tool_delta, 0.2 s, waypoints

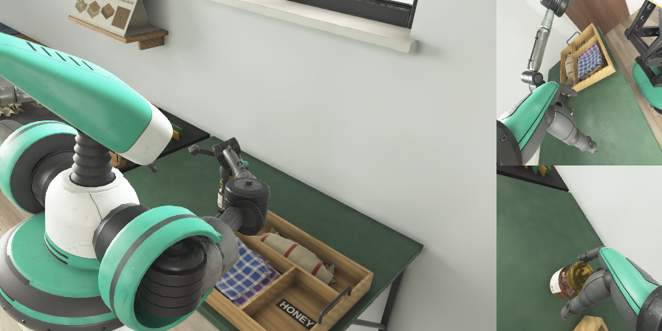R -24 811 1199, 0 100 0, 20 0 98, 96, tips 15 -12 123, 24 101 126, 6 106 125, -10 40 66, -21 39 59. L -278 666 1088, 6 99 12, -87 0 49, 71, tips 15 12 123, 15 -104 124, 6 -44 74, -10 -40 66, -21 -39 60. Base. Camera 888, 2 52 85, 100 -5 0

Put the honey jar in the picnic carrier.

R500500500500500500498t500504501i500498499m500495500r500500500l500500500 L500500500500500500501t500500500i500498499m500500500r500500500l500500500 B500500500
